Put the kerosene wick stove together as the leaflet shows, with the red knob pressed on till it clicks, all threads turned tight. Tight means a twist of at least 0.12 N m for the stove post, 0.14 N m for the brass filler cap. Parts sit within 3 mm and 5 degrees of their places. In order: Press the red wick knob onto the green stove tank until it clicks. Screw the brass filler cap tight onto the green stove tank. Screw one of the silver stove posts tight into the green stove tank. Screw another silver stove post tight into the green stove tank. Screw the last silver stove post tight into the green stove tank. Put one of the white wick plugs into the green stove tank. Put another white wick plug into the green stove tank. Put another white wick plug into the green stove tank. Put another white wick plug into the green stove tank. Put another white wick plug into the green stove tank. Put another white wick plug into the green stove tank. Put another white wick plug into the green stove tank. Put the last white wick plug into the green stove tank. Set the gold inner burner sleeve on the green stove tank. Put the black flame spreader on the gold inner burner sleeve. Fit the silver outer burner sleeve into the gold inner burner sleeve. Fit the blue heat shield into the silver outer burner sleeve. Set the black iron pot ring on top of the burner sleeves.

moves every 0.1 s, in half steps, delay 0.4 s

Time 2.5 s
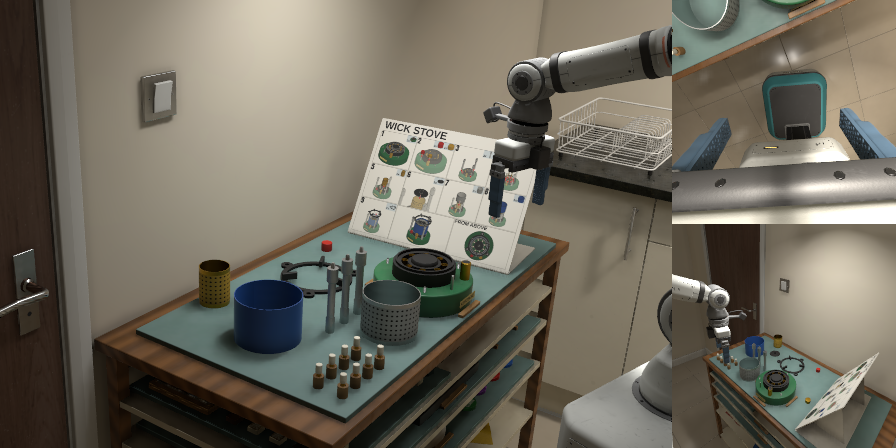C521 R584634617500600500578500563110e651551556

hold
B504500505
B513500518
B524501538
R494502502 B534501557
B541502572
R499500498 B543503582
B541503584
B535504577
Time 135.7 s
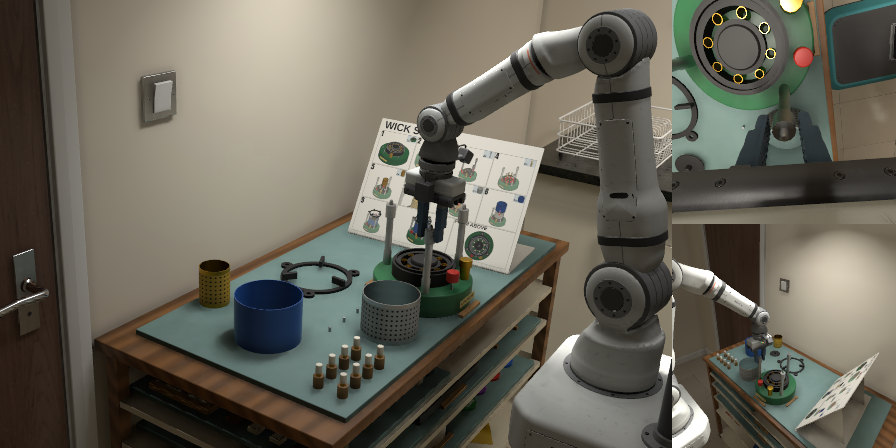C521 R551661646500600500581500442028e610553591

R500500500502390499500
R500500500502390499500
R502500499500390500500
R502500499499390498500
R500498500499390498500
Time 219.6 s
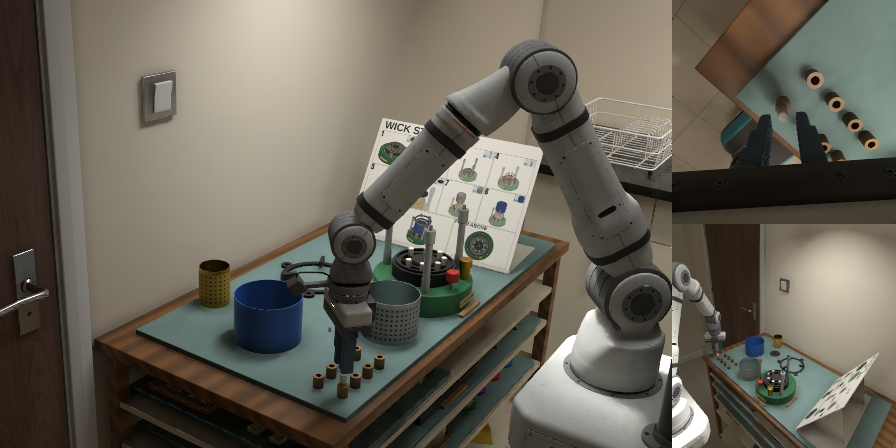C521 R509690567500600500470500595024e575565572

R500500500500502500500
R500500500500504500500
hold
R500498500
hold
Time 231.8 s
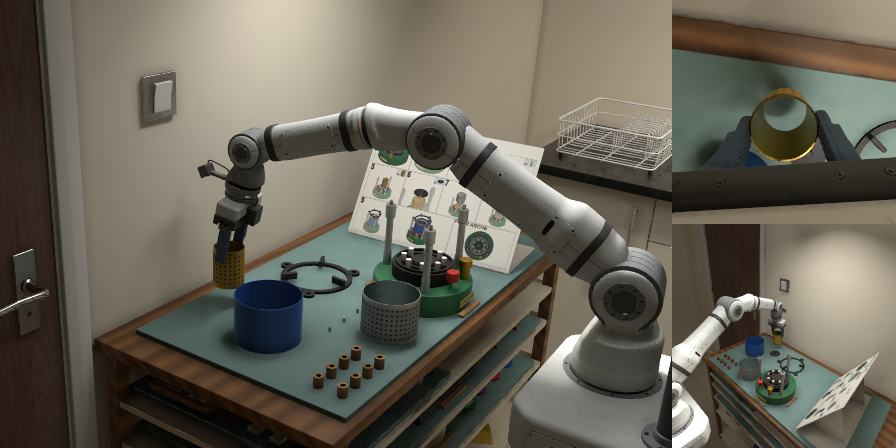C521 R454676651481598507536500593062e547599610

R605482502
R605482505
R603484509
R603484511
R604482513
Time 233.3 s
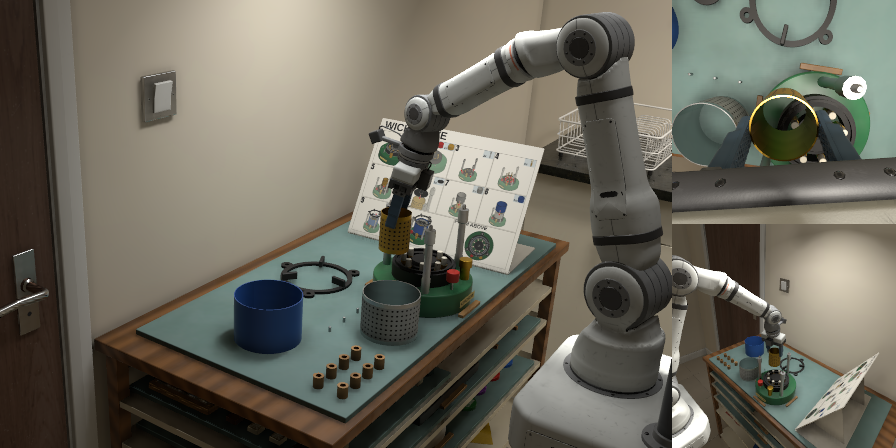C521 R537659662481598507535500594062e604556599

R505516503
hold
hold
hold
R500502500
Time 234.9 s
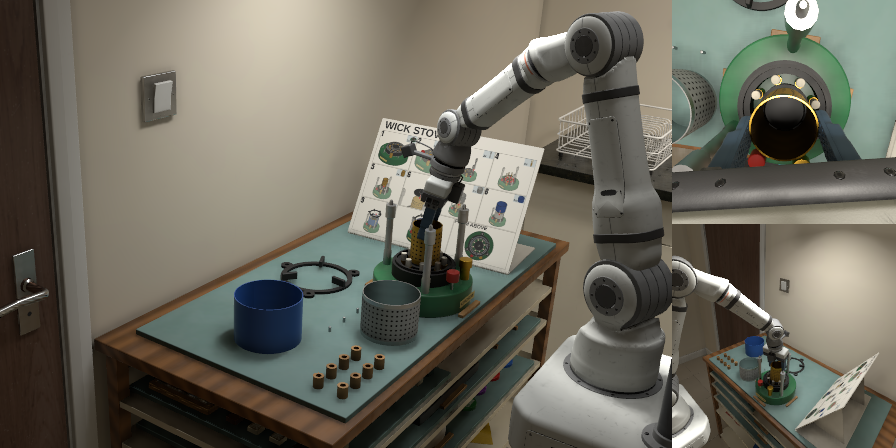C521 R552668668481598507535500594062e608556602

hold
hold
hold
hold
hold
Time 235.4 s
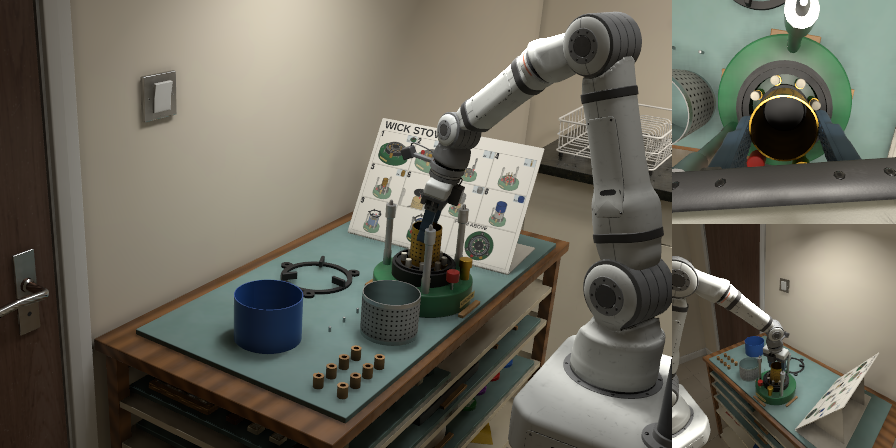C521 R552669668481598507535500594062e607556602

R500500500500500500510
hold
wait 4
R502482499
R499464498
R487458497
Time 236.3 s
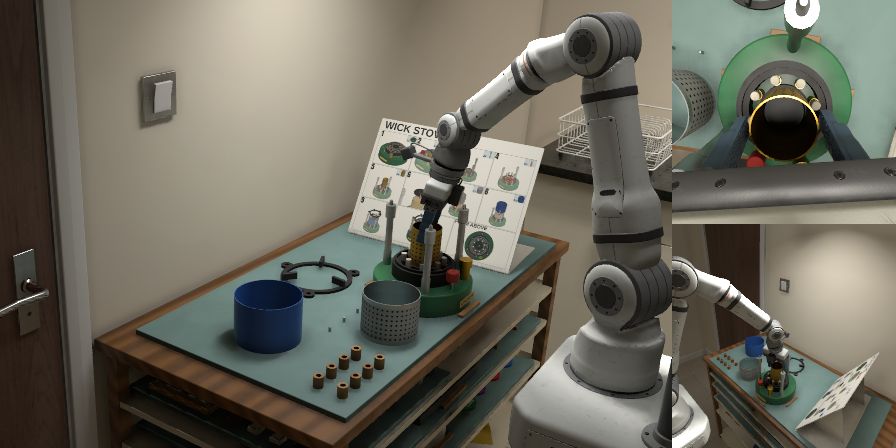C521 R552669668481598507535500594072e607556602

R469466494499502498460
R439488488499502496460
R414512483499504496460
R401526480498504494466
R401532480498504494500
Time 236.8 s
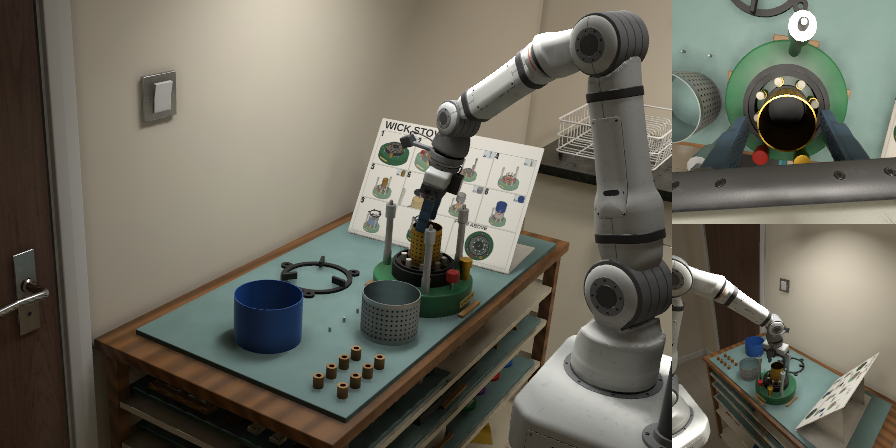C521 R550662667481598507535500594072e609555600

R403536479496504495500
R403538479495506494500
R404540481496506493500
R404542481498506494500
R405542479498506494500
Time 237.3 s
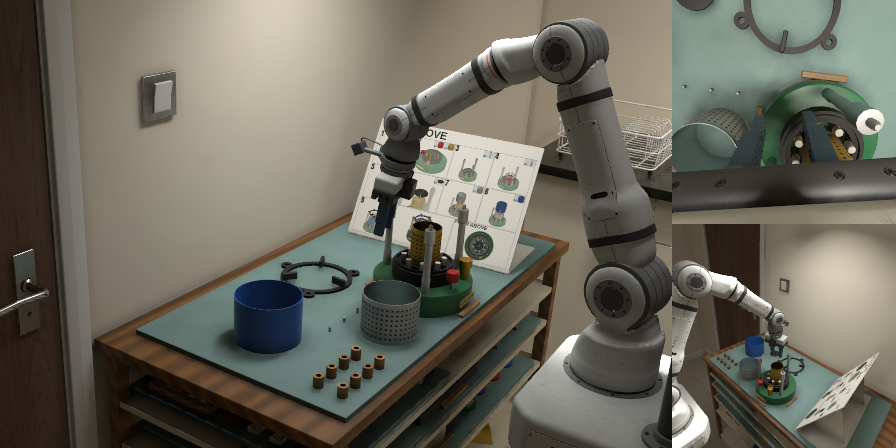C521 R526666662487599506539500592033e596560604

R404542481496504493500
R404542481495504494500
R407544481496504495500
R412544481497504497500
R422542484499504498500
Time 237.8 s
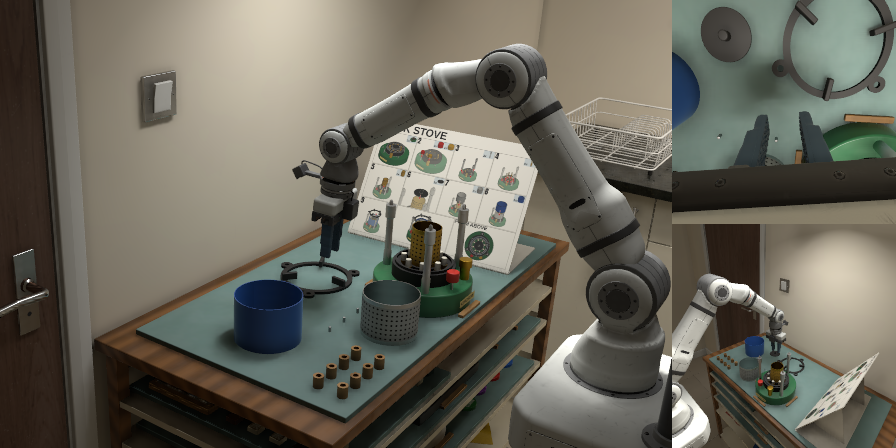C521 R500678656495600503544499590030e574572610

R444534489499502498500
R469522494
R487510497
hold
R500500500
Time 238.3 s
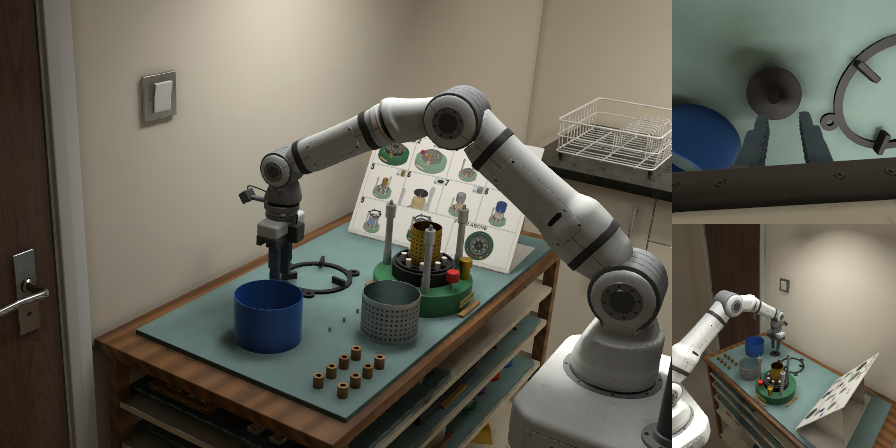C521 R476690651500600500547500588030e554591613

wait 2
R502508499
R502516499
R502528499500498500500
R500534500
R500528500
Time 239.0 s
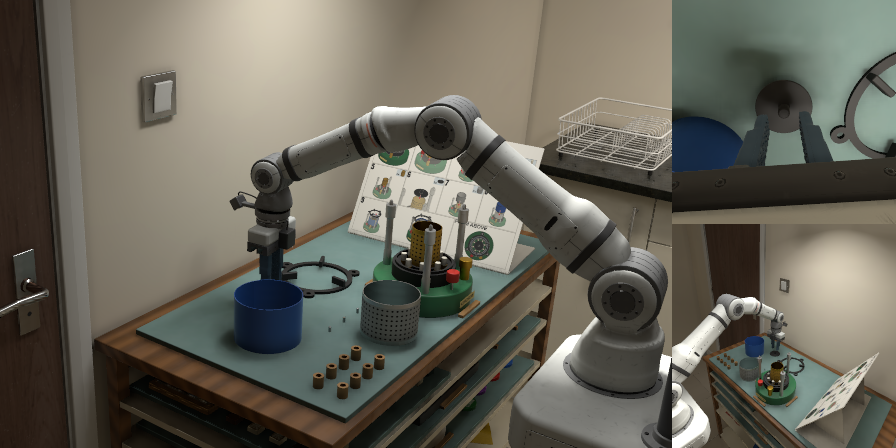C521 R473692651500600500547500588030e551596613

R500516500500500500470
R502508499500502500500
R502502499500504500500
hold
hold
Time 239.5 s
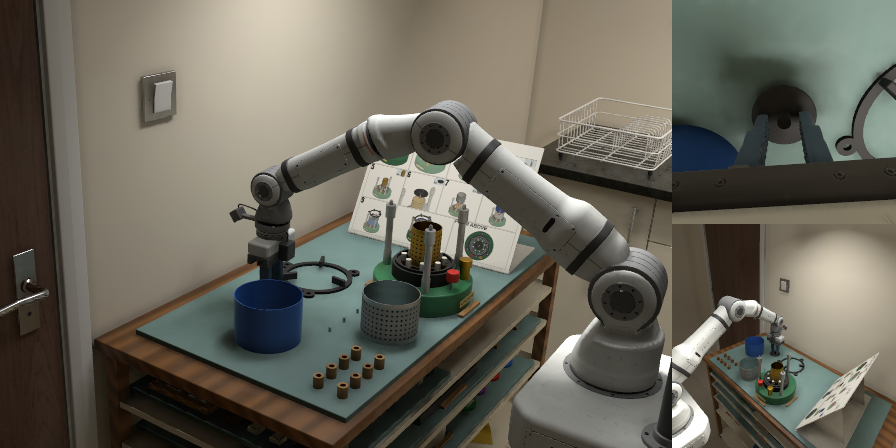C521 R473699651500600500546500589030e549599614

hold
hold
hold
R501480502
R507458502
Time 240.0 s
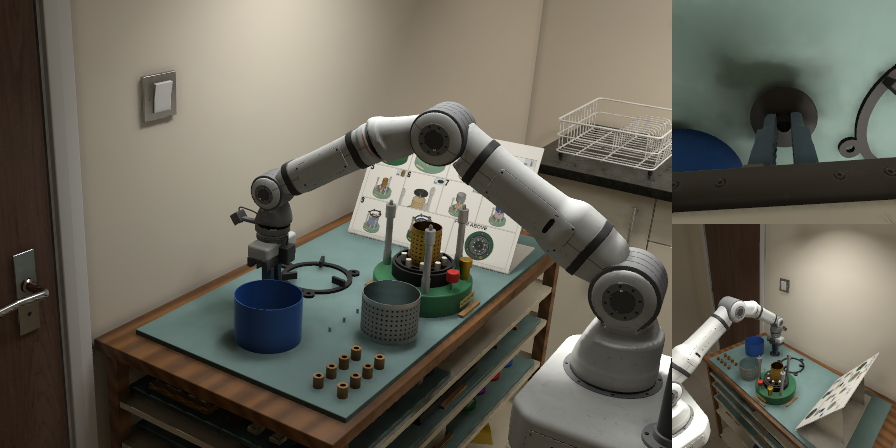C521 R474700650500600500548500588013e549599614

R522430505
R539414507
R559414511
R574424514
R584434517
R589442517
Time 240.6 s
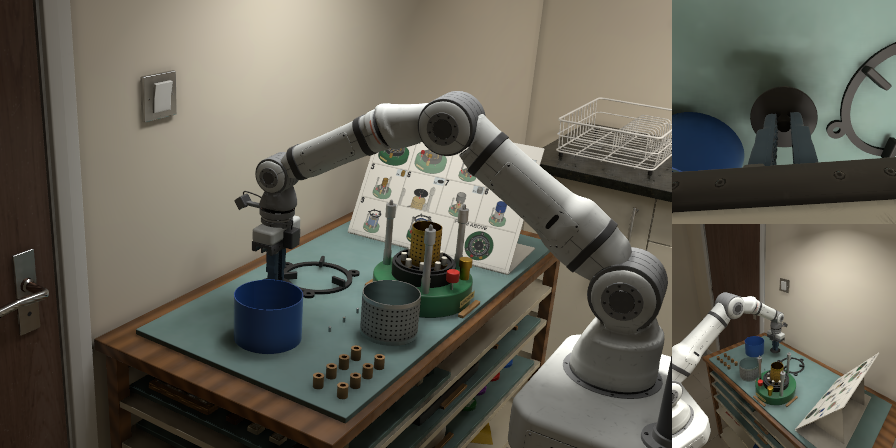C521 R477689651500600500548500588013e552594613

R592450518
R596454519
R599460520
R599464520
R599466520
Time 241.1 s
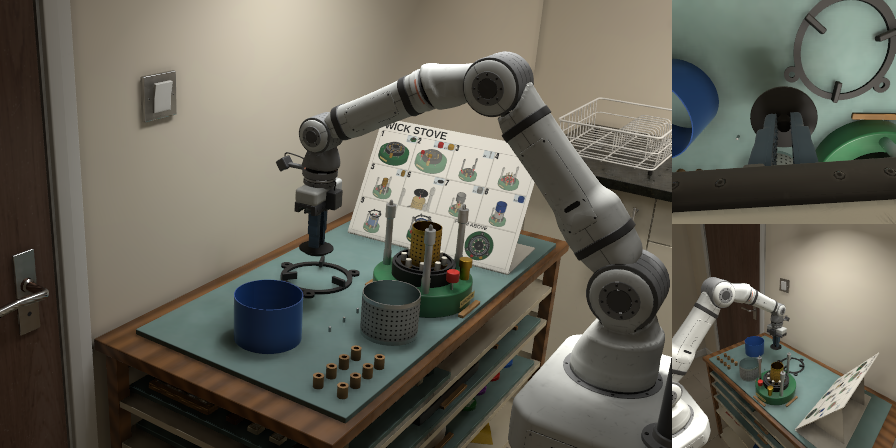C521 R498671656499600500548500588013e569576611

R599468520
R600472521
R600476521
R596486519
R586498517
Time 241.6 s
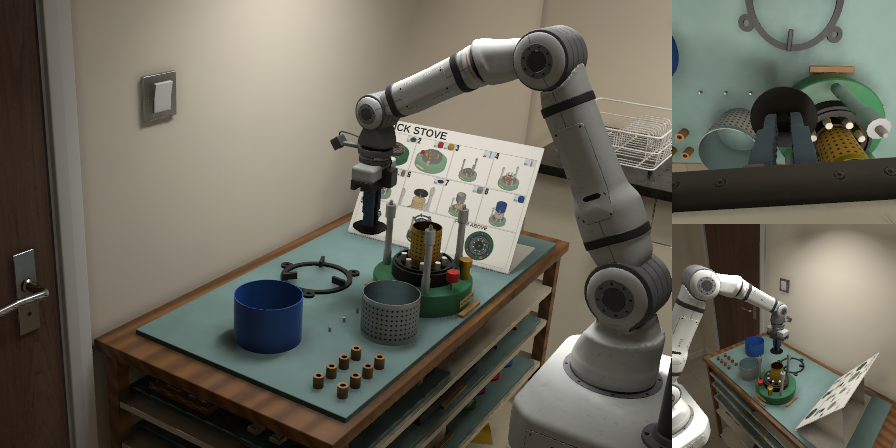C521 R525660662499600500548500588013e589563607

R558510514
R529518507
R510514502
hold
hold
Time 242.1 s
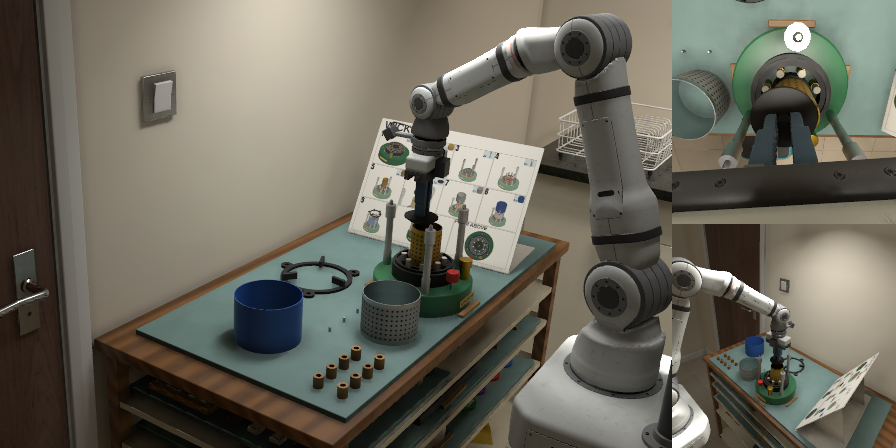C521 R550657667499600500548500588013e604557603

hold
hold
R500502500
R499504498
R499506498
R500508500
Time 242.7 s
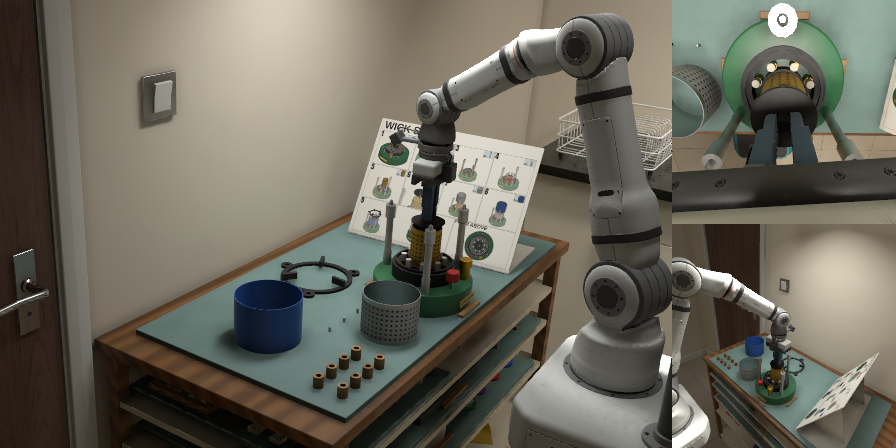C521 R552659668500600500548500588013e604557603

R502510499
R502510499
R500508500
R500508500
hold
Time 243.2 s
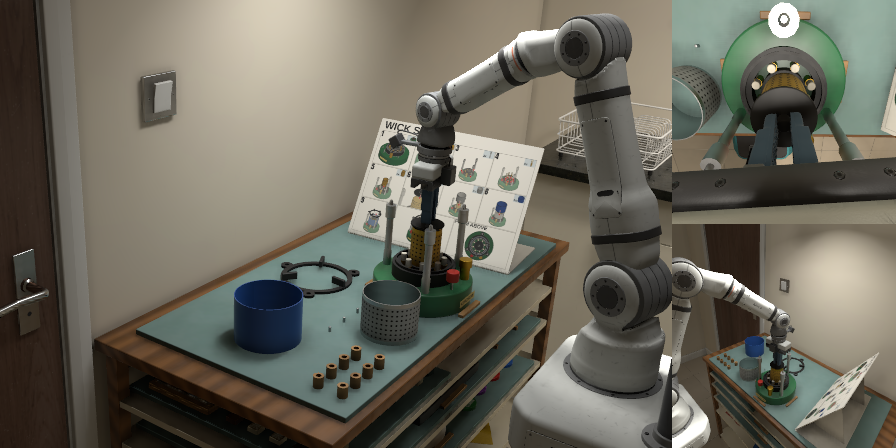C521 R552661668500600500548500588013e604557604

R500500500
hold
hold
hold
hold
hold
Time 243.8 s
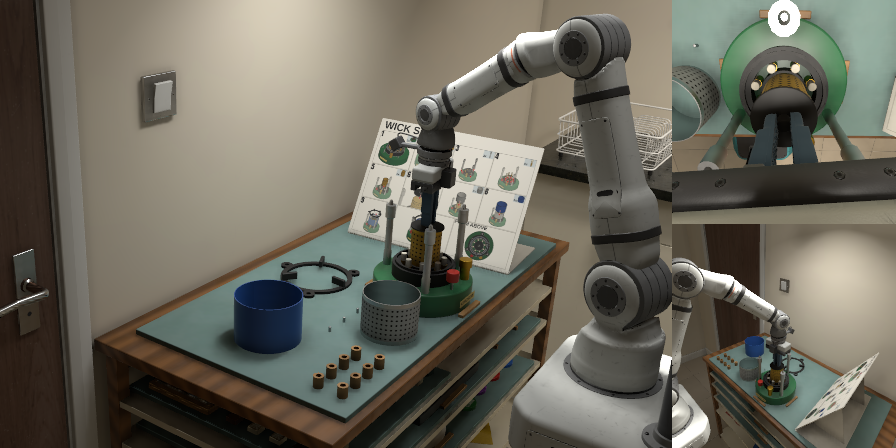C521 R552662667500600500548500588013e604557604

R500500500500498500511
hold
hold
hold
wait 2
R500484500
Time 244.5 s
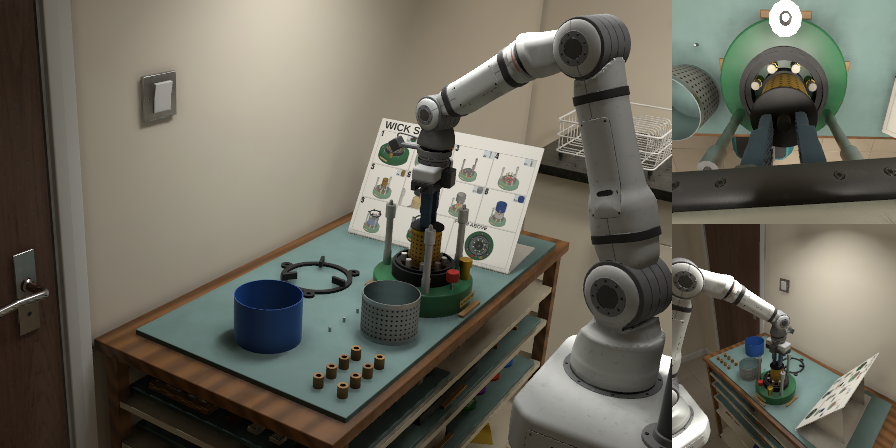C521 R552662667500600500547500588024e604557604

R496468498500500500495
R473472483
R445488468
R422504453
R415514443
R420522431
R433524418
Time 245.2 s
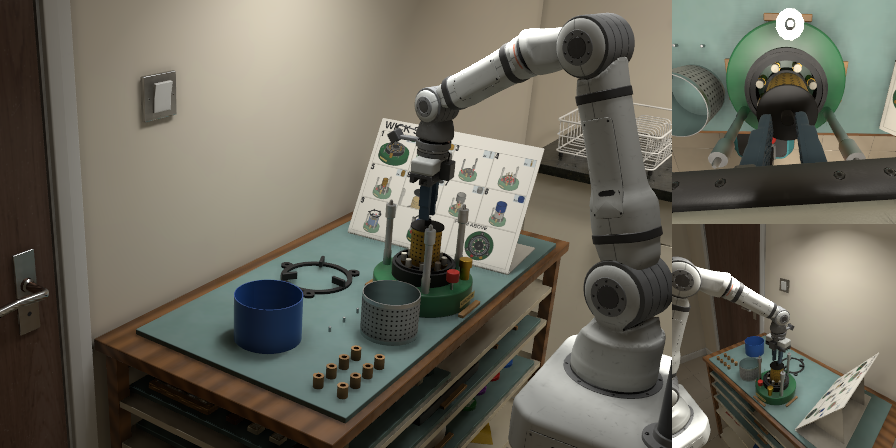C521 R550657666500600500547500588019e604557602

R453522404
R472522396
R488522394
R498526393
R501538403
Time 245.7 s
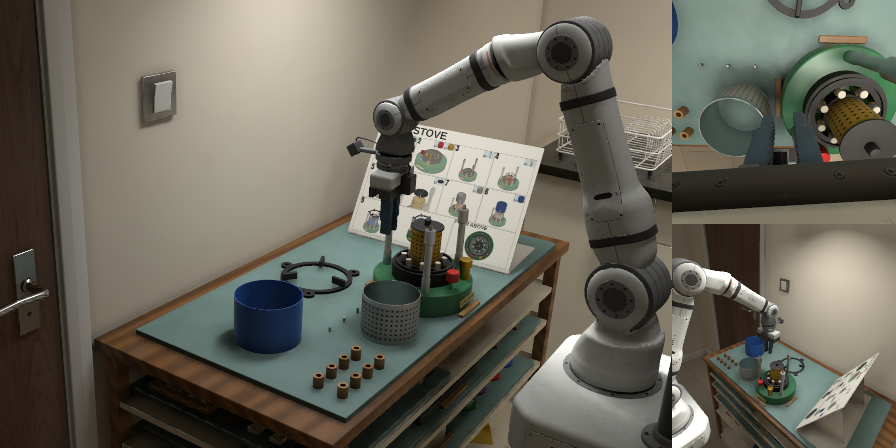C521 R529662649500600500547500588019e595558599

R502548421
R502546452
R501534479
R501518494
hold
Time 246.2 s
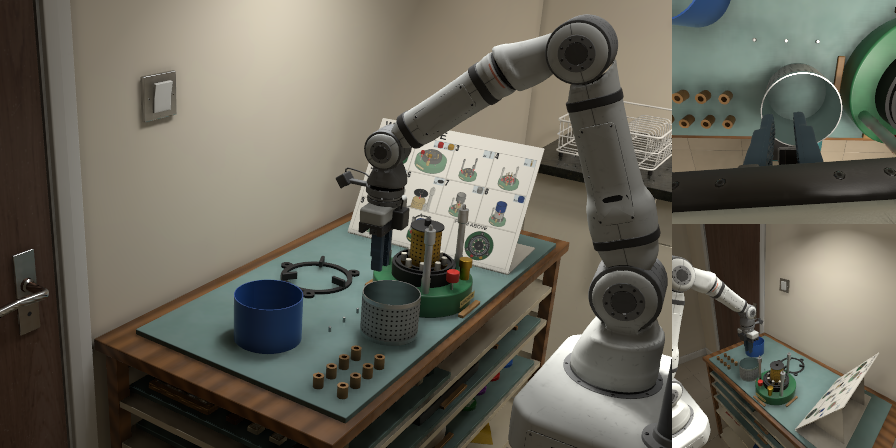C521 R526669620500600501547499588019e596556589

hold
hold
R500510500
R500520500
R500532500500498500500
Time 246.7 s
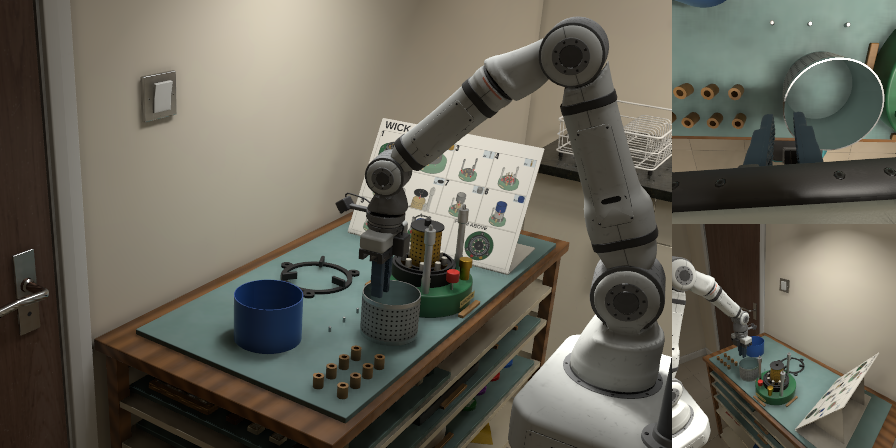C521 R526677614500600500547500588019e593557589

R500536500
R500530500
R500518500500500500481
R503508500500502500500
R501502502500504500500
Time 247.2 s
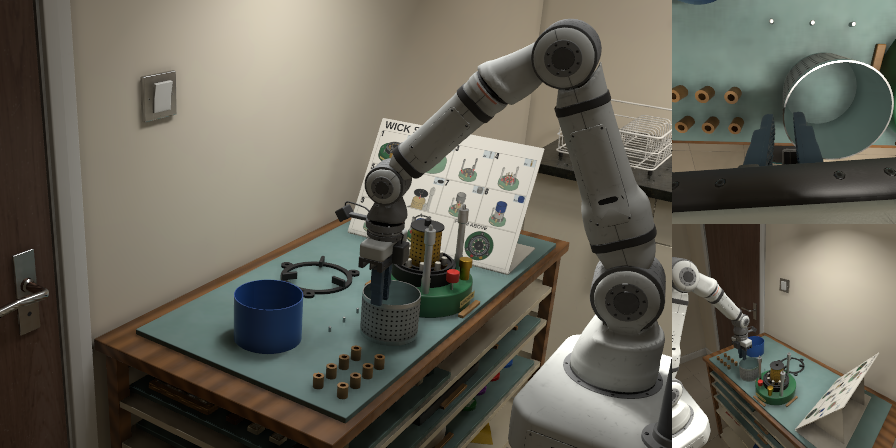C521 R526682614500600500546500589019e590558590

R500500500
hold
hold
hold
hold
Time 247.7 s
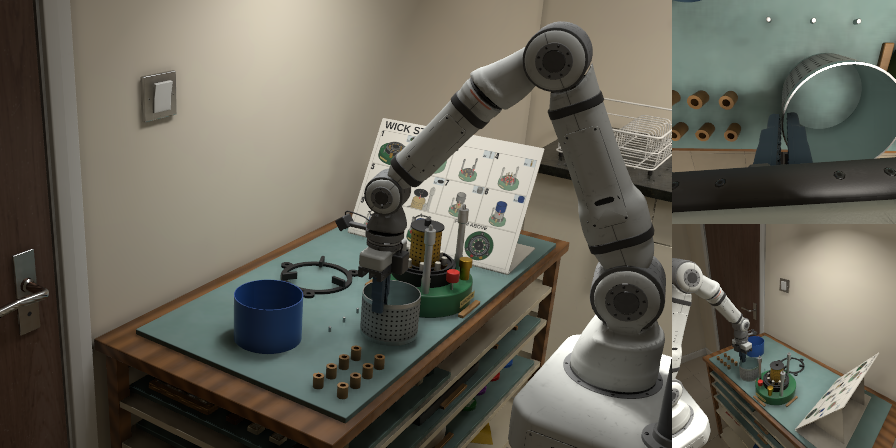C521 R526686614500600500548500588003e587560591

R500480500
R500456500
R501424502
R501400504
R501390507
R499392511
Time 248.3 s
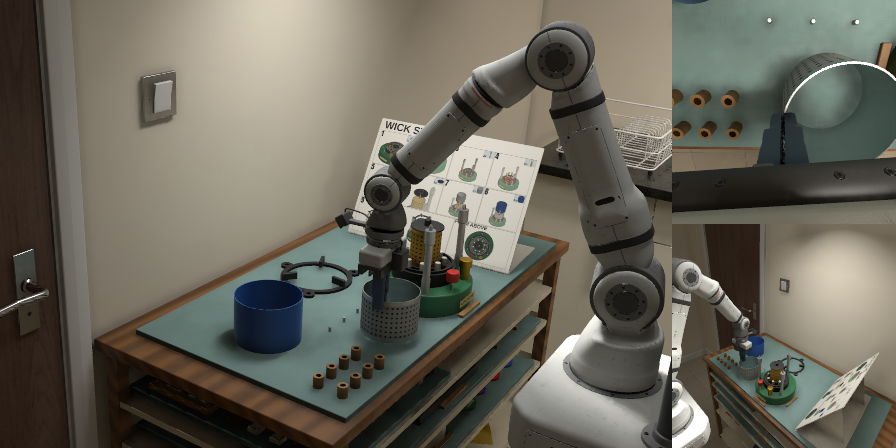C521 R526683614500600500548500588002e588559590

R496394517
R496396524
R495402538
R494412552
R490438570
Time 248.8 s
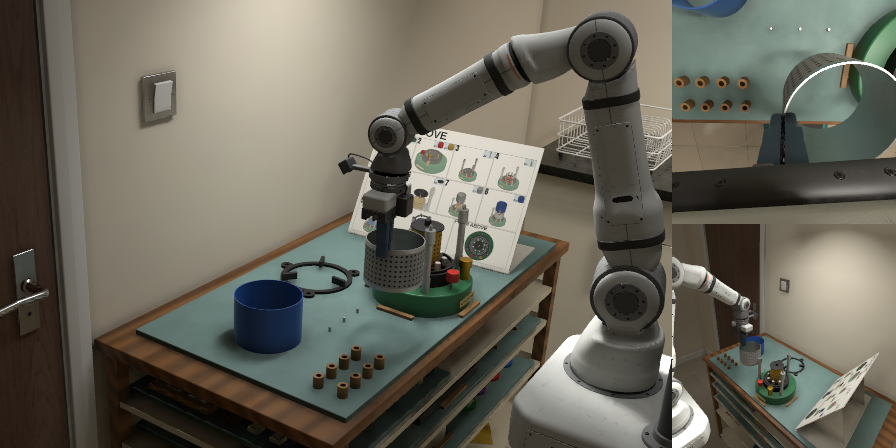C521 R526656616500600500548500588002e602554586

R493464583
R509480593
R531486594
R559486581
R580490563
